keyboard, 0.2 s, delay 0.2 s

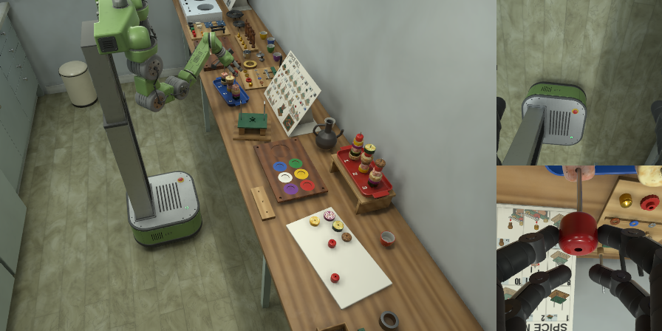R -62 1090 1828, 52 82 23, -41 1 91, 27, tips 19 -22 146, 18 21 146, -18 16 145, -18 -15 145. L -688 1133 2319, 0 100 0, 93 0 37, 126, tips 18 74 147, 18 -74 147, -18 -74 147, -18 74 147. Base. Camera 2141, 0 71 70, 100 0 0

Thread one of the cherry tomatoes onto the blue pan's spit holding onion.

R> f23 s1 x15
